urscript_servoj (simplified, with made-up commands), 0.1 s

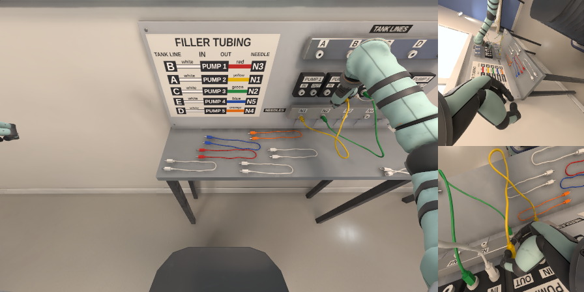R joints 66 58 -28 70 85 -118 -60, 622 -478 1075, 45 -77 -45, 0 50 -87, 3, tips 15 28 90, 15 49 91, 5 37 53. L joints 91 135 -79 116 164 -72 -69, 343 441 1156, 45 12 -88, -26 97 0, 0, tips 15 -30 90, 16 -48 92, 6 -37 62. Torso joints 256. Base. Head 0 43. Camera 133 0 1379, 65 0 -76, 0 -100 0
right: servoj([1.1594, 1.0128, -0.4959, 1.2157, 1.4815, -2.0558, -1.0533])
right: rq_move(245)
right: set_thumb([0.015, 0.028, 0.090])
right: set_index([0.015, 0.049, 0.091])
right: set_middle([0.005, 0.037, 0.053])
left: servoj([1.5899, 2.3494, -1.3769, 2.0257, 2.8615, -1.2579, -1.2105])
left: rq_move(255)
left: set_thumb([0.015, -0.030, 0.090])
left: set_index([0.016, -0.048, 0.092])
left: set_middle([0.006, -0.037, 0.062])
set_torso([0.256])
set_base([0.000, 0.000, 0.0000])
set_head([0.0002, 0.7494])

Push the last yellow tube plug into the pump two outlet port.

right: rq_move(255)
right: set_thumb([0.015, 0.033, 0.088])
right: set_index([0.016, 0.043, 0.088])
left: set_thumb([0.015, -0.030, 0.089])
